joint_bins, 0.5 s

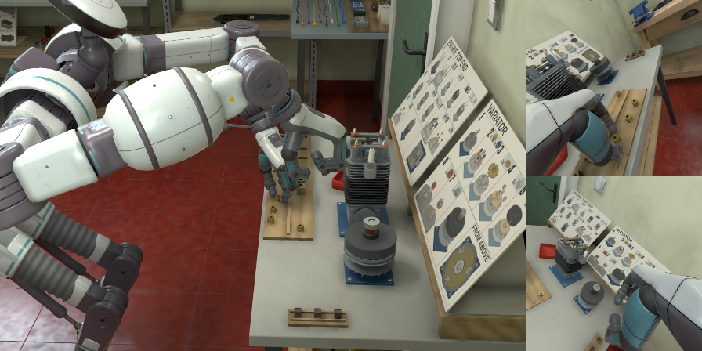R joints -5 106 61 101 102 -68 7, 719 -443 286, 0 0 -100, 94 35 0, 9, tips 24 37 133, 26 79 135, 9 54 93. L joints 123 38 -91 124 57 -59 49, 637 -71 22, 4 -4 -100, -69 72 -6, 11, tips 21 -36 153, 23 -80 155, 9 -54 93. Torso joints 276. Base. Camera 686 -1513 896, -5 87 -49, 100 5 -1

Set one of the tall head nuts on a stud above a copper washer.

128 128 128 128 128 128 128 19 128 128 128 128 128 128 128 128 128 128 128 128 128 128 128 128 11 128 125 128 129 132 128 128 128 128 128 128 128 128
